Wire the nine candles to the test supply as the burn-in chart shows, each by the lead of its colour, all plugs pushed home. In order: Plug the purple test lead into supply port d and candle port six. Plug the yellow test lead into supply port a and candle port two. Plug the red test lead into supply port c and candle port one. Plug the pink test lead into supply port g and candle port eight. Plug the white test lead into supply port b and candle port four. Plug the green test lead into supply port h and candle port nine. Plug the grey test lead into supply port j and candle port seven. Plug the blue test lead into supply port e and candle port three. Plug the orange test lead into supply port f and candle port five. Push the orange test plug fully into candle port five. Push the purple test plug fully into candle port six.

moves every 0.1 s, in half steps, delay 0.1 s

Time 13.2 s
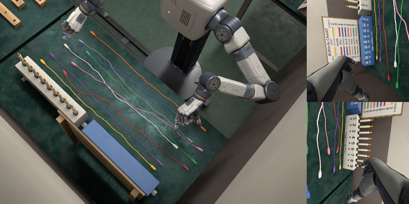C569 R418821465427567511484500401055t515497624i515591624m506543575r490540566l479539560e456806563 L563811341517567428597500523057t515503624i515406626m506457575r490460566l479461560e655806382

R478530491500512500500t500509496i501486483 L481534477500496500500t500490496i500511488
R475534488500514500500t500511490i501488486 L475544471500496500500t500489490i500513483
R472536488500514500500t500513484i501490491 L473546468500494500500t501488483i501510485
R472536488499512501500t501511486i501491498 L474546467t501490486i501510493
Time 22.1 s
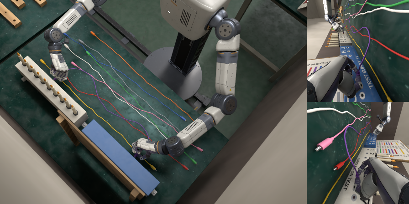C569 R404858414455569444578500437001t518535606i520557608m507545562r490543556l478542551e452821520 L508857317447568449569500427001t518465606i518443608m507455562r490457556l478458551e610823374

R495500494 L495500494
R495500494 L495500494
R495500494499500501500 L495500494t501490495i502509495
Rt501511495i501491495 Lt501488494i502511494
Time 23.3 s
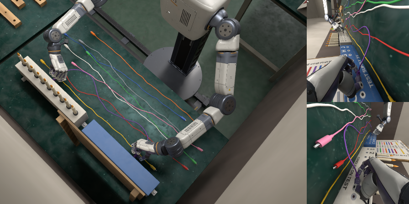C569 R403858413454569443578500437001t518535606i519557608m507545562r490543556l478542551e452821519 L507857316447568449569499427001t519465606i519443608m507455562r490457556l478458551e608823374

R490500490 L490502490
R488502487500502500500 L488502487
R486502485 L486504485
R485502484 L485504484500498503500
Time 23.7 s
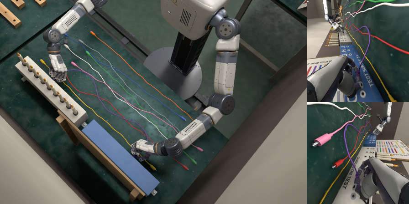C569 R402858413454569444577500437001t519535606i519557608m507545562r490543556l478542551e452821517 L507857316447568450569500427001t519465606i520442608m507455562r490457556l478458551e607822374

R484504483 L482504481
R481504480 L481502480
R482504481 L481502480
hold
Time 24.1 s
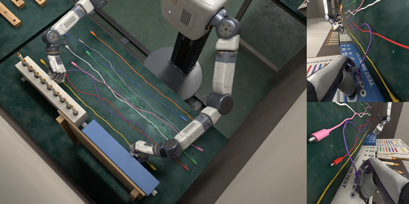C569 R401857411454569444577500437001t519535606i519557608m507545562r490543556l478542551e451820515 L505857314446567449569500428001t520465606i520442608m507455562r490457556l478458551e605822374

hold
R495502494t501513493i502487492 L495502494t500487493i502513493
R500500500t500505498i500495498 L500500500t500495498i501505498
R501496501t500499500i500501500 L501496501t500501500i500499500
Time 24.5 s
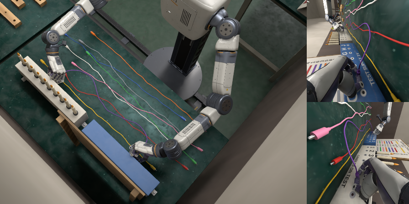C569 R401858411454568443578500437001t519535606i518557608m507545562r490543556l478542551e451820514 L505857314446567449569500428001t520465606i518442608m507455562r489457556l478458551e604822374

R503488503t500497500i500502500 L503488503t500502501i500498500
R508476509 L508476509i500498500
R515466516500502500500t500499500i501500500 L514468515t500500499i501500500
R525470529500510500500t499497500i500505500m500499505r500499502l500499501 L522472523501492499500t499504501i500495500m500501505r500500503l500500502e548492496
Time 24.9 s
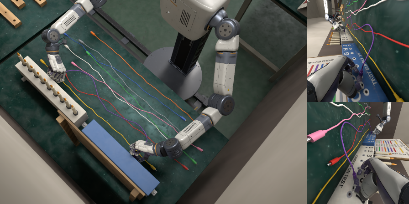C569 R402854412454569444577500436005t519532606i518559608m507545562r490543556l478542551e451820517 L506854315447567449569500428004t520466607i519441608m507455562r489457556l478458551e607822374

R529476539500518500500i499505500m500498507r500498506l501498506e498492574 L526478525500482500500t498504501m500502507r500501504l500501504
R518488549500528500500m500498508r500499505l500499504e500488582 L533488524500472500500t498503500i499496500m500502508r500502507l501503504
R497490552499536501500m500500506r500499503l500499503 L538492517500468500500i499499500m500500506r500501504l501502505
R475496549499540501500m500501505r501498503l501498503 L538496500500466500500m500499504r500499503l500500503
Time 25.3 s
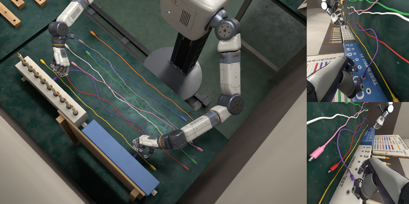C569 R405850420446568451567500426008t518530606i518564608m507543570r490541561l478540555e450818530 L512850319454568442579500438008t518470607i518436608m507457570r490459561l478460555e618821374

R461498543499540501500t499500500r501498503l501499503 L536496483501464501500m500499503r500500502l500500503
R455500537497540500500r500499503 L532500470501464501500r500500502
R452500537497542500500l500500502 L531500465499464501500
R452502537500542500500r500501501 L528504465499464501500t499500500r500501501l501500501
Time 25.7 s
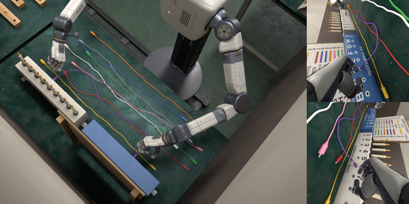C569 R397850429434568467544499410009t518530606i518564608m507544574r490539564l479539558e451817539 L520850315470568433591501459009t518470606i518436608m507456574r490459564l478461559e626820375

R451502535500540500500r500501501l500500501 L526506467499464501500r500501501
R454510535499540501500r500501501 L524516467500464500500
R455520534499540501500 L521522469500462500500r500500501
R461534531500542500500 L519530474500462500500r500500501
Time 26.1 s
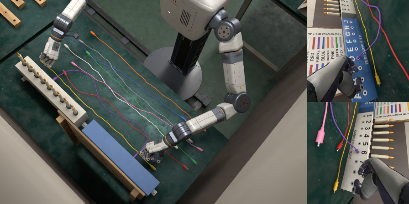C569 R387851437427567486517499401009t517530606i518564608m507544574r490540565l478539559e452819540 L525852308487567427599501483008t517470606i518436608m507456574r490460565l479461559e627823377

R465542524500542500500 L518536478499464501500
R475546518500542503500 L515540481499464501500
R481542512500540503500 L512540483500464500500
R490530507499534501500 L507528490500468500500
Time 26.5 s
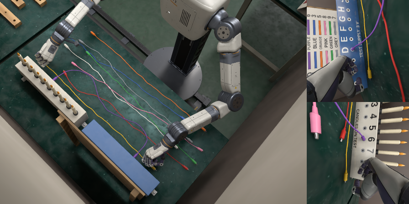C569 R380860443426567509485498401009t517530606i518564608m507544574r490540566l478539559e459829533 L530860303507567426599502511008t517470606i518436608m507456574r490460566l479461560e620832383

R494518505500528500500 L504518493500476500500
R499508501 L501506499497486500500
R500504500501506501500 L501502499499494499500
hold
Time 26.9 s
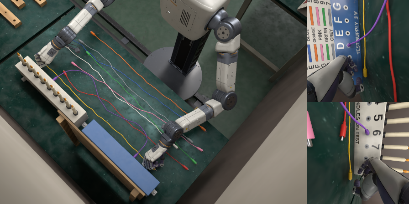C569 R379862444428567519473498404009t517530606i518564608m507544574r490540566l478539559e461833529 L531862303516567427597502523008t517470606i518436608m507456574r490460566l479461560e616836386

hold
hold
R503508500 L499510501t500502500i500499500
R504518502 L500520503500498500500
R504524502 L500526503t500501500
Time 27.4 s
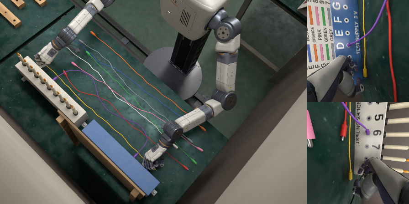C569 R380862444428567519473498404009t517530606i518564608m507544574r490540566l478539559e461833529 L531862303516567427597502523009t517470606i518436608m507456574r490460566l479461560e615836386

R503522500 L500524500500498500500
R503520500 L500520500
R501518501500502500500i500499499 L499518501500496500500t500499500i500501500
R503510503500514500500t500501500 L500510503500486500500
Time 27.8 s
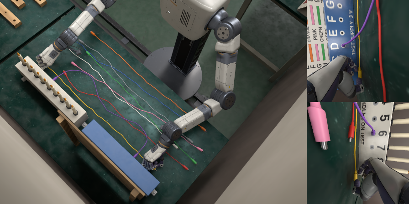C569 R380867444428567519473498404009t517530606i518564608m507544574r490540566l478539559e463835529 L531867303517567428597502524010t517471606i518435608m507456574r490460566l479461560e615838387

R507504502500526500500t500500501 L500504508500474500500
R510502499500532500500t500502499i500497499m500500499 L500500511500466500500t500497499i500503499m500500499r500500499l500500499
R508500500500534500500t501504498i501495498m500500497r500500497l501501497 L500500511500464500500t501495498i501505498m500500497r500500497l500500497
R507498502500534500500t501506498i501494498 L501498510499464499500t501494498i501506497l501500497
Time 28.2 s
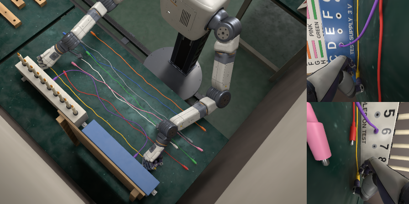C569 R382868445431567529460498409008t517530606i518563607m507544574r490540566l478539559e466838524 L531869304527567431592502538008t517470606i518436608m507456574r490460566l479461559e609841391

R508500500500532500500t501506498i501495498m500500497r500500497 L501498510499464499500t500497499i500503499m500500497r500500497
R504502502501522501500t499498501i499503502m500500502r500500502l500500502 L501498510499464499500t500497499i500503499m500500497r500500497l501499498
R499506501i499501501m500500503r500500503 L500500508500466500500i500502500m500500497l500500498
R499506501t500500501i500499500m500500502r500500502l500500501 L500502506500478500500t500498500m500500497r500500497l500500498
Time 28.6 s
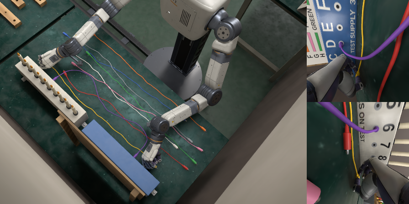C569 R383868446439567542442497419002t518535605i518559606m507544571r490540563l479540557e469841516 L532868307544567440580502560002t518465605i518441606m507456570r490460562l479460556e599844395

R501504499t501504499i501494498m500500497r500500497l500500498 L500504500i500502500m500500497l500500498
Rt501505498r500500497 L501506499t501495498i501504498m500500497r500499497l500499498
Rt501505498i501495498m500500497r500500497l501500497 L499506501i501505498m500500497l500499498
R499504499m500500497r500500497 L499506501t501494498i501506498r500499498l500499498
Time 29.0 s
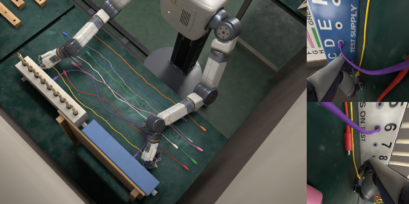C569 R383869446439566543441497419002t517534605i519558607m507544570r490540563l479539557e469841515 L533869307549567444574502568001t517465605i518441607m507456566r490460559l479460553e595844396

Rt501506498i501494498m500500497l501501498 L499506501500500500500m500499498r500499498
Rm500500497r500500497l500500498 Ll500499499
Rm500500497l500500498 Lr500499499
Rm500500497r500501497l500500498
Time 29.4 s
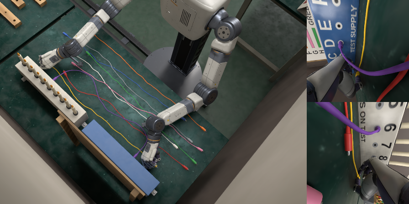C569 R383869446439566543441497419001t517535605i519558607m507544566r491540559l479540554e469841515 L533869307549567444574503568001t517464605i518441607m507455563r490458557l478459551e595844396

hold
Rm500501498l500501499
R500502500t502510495i502491495r499502499 L499502501t502490495i502510495
R501492499t502514493i502487493l500501499 L499494501t503486493i503513493
R503478497499494499500t502515492l500501499 L497482503501506499500i503514492
